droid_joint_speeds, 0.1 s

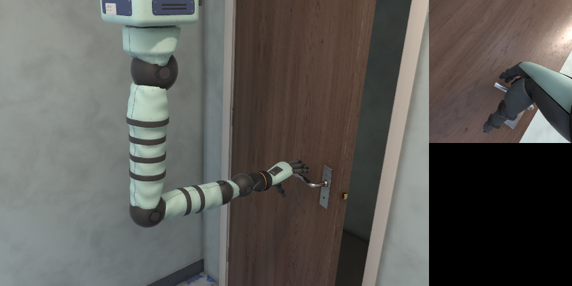R joints 5 -11 105 3 -7 0, 518 -45 1001, 76 -10 -64, 64 -8 76, 96, tips 15 -12 123, 26 105 124, 5 106 125, -16 106 122, -40 103 103. Torso joints 395. Base. Camera -515 -841 1614, 60 72 -35, 77 -64 1

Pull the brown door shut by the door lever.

[0.05, 0.20, -0.38, -0.05, 0.18, 0.01, 0.00, 0.000, 0.000, 0.000, 0.000, 0.000, 0.000, 0.000, 0.000, 0.000, 0.000, 0.000, 0.000, 0.000, 0.000, 0.000, 0.000, 0.000, 0.000, 0.00]
